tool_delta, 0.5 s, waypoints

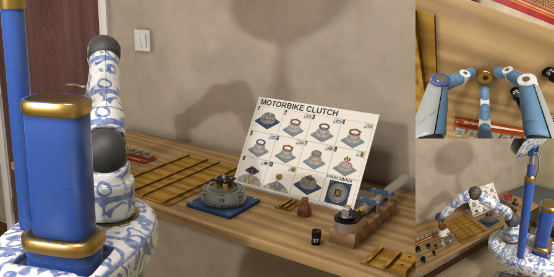R -370 671 1937, 1 100 -1, -62 1 78, 37, tips 0 -26 147, 23 13 147, -23 13 147. Base. Camera 693, 0 28 96, 100 0 0

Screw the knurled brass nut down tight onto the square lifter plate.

R501500506500500500492t500506500i495497500m504497500
